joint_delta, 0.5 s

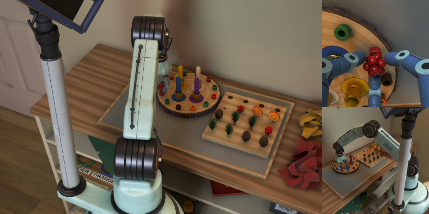R joints -21 44 81 -3 48 -34, 539 213 82, 0 0 -100, 54 84 0, 27, tips 0 -23 146, 18 12 146, -18 9 146. Torso joints 296. Base. Camera -690 -456 1258, 64 35 -68, 45 -89 -4

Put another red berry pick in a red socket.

R513428500506566481512t500495500i505503499m494504500
